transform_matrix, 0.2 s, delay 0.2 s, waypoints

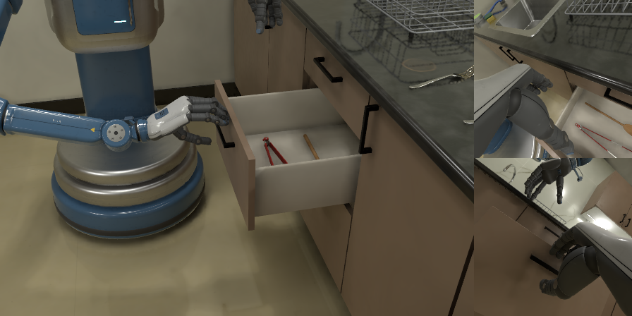R 531 273 152, -3 84 -54, -2 54 84, 68, tips 21 23 177, 30 111 178, 6 114 178, -18 112 173, -39 114 155. L 387 474 398, 26 6 -96, 82 -54 19, 136, tips 21 15 175, 30 -148 177, 6 -149 178, -18 -150 173, -40 -147 146. Camera 1848 60 933, -81 18 -55, 21 98 -1
right matrix: -0.999 -0.018 -0.028 0.531 -0.033 0.542 0.840 0.273 0.000 0.840 -0.542 0.152; gripper: 0.068; thumb: 0.021 0.023 0.177; index: 0.030 0.111 0.178; middle: 0.006 0.114 0.178; ring: -0.018 0.112 0.173; little: -0.039 0.114 0.155
left matrix: 0.514 0.818 0.260 0.387 0.837 -0.544 0.058 0.474 0.189 0.187 -0.964 0.398; gripper: 0.136; thumb: 0.021 0.015 0.175; index: 0.030 -0.148 0.177; middle: 0.006 -0.149 0.178; ring: -0.018 -0.150 0.173; little: -0.040 -0.147 0.146

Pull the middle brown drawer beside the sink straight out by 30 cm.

right matrix: -0.999 -0.012 -0.031 0.531 -0.033 0.532 0.846 0.197 0.006 0.846 -0.533 0.188; gripper: 0.100; thumb: 0.021 0.005 0.177; index: 0.030 0.128 0.178; middle: 0.006 0.128 0.178; ring: -0.018 0.129 0.173; little: -0.038 0.128 0.154
left matrix: 0.514 0.817 0.261 0.387 0.836 -0.545 0.059 0.474 0.190 0.188 -0.964 0.398
